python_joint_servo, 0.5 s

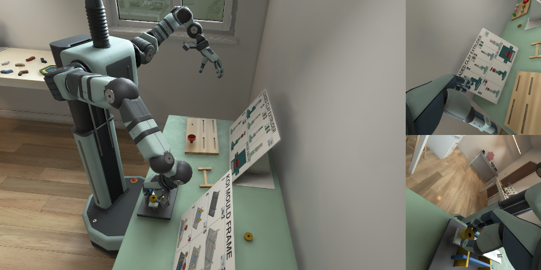R joints 107 5 -15 63 -41 -81 -157, 466 -283 94, -5 4 -100, -100 0 5, 24, tips 13 22 105, 18 59 107, 3 59 108, -9 34 56. L joints 167 69 48 135 77 -6 -28, 401 298 330, 0 0 -100, -100 0 0, 81, tips 13 10 103, 18 -89 104, 3 -89 105, -11 -90 102. Torso joints 765. Base. Camera 826 -723 792, -32 73 -60, 90 43 6
right.servo_j([1.859, 0.093, -0.269, 1.106, -0.714, -1.410, -2.733])
right.gripper.move(0.024)
right.move_thumb(0.013, 0.022, 0.105)
right.move_index(0.018, 0.059, 0.107)
right.move_middle(0.003, 0.059, 0.108)
right.move_ring(-0.009, 0.034, 0.056)
left.servo_j([2.911, 1.201, 0.833, 2.353, 1.351, -0.109, -0.497])
left.gripper.move(0.081)
left.move_thumb(0.013, 0.010, 0.103)
left.move_index(0.018, -0.089, 0.104)
left.move_middle(0.003, -0.089, 0.105)
left.move_ring(-0.011, -0.090, 0.102)
torso.move(0.765)
base.move(0.000, 0.000, 0.000)

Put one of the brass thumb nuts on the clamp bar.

right.servo_j([1.856, 0.105, -0.258, 1.113, -0.697, -1.389, -2.707])
right.gripper.move(0.009)
right.move_thumb(0.013, 0.028, 0.104)
right.move_index(0.018, 0.057, 0.107)
right.move_middle(0.003, 0.056, 0.107)
